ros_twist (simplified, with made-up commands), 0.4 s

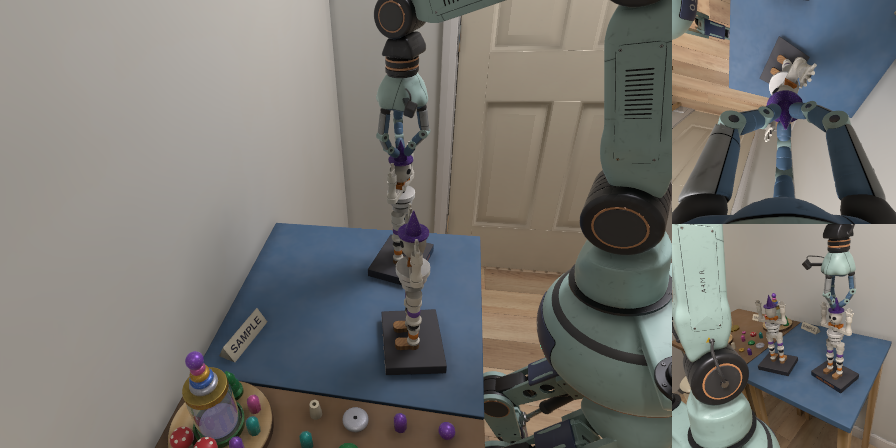R 346 -116 1103, 1 2 -100, 97 -24 0, 12, tips 0 -12 146, 13 8 147, -13 7 146. Base. Camera 241 736 1549, 23 -78 -59, -97 -23 -8

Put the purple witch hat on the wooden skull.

twist: {linear: {x: 0.001, y: 0.000, z: -0.006}, angular: {x: 0.00, y: 0.00, z: 0.00}}
gripper: {position: 0.000}
thumb: {thumb_x: 0.000, thumb_y: -0.015, thumb_z: 0.008}
index: {index_x: 0.021, index_y: 0.013, index_z: 0.013}
middle: {middle_x: -0.020, middle_y: 0.010, middle_z: 0.011}
cmd_vel: {linear: {x: 0.000, y: 0.000}, angular: {z: 0.000}}
